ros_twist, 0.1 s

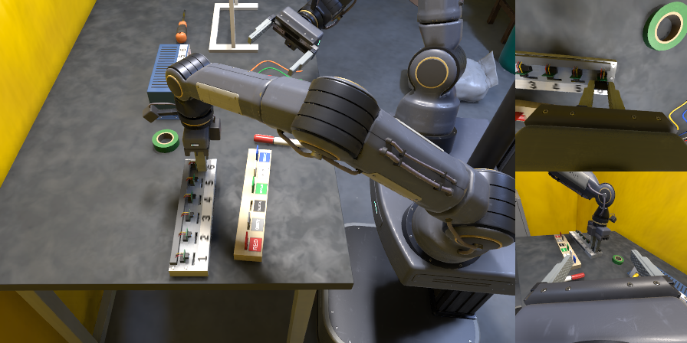R 441 -178 979, 55 82 -15, 81 -49 31, 110. L 575 45 844, 0 0 -100, 10 -99 0, 24. Camera 393 639 1517, 7 -65 -76, -99 -10 0

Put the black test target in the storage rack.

right_twist: {linear: {x: 0.000, y: 0.000, z: 0.000}, angular: {x: 0.00, y: 0.00, z: 0.00}}
right_gripper: {position: 0.110}
left_twist: {linear: {x: -0.004, y: 0.003, z: 0.050}, angular: {x: 0.00, y: 0.00, z: 0.00}}
left_gripper: {position: 0.013}
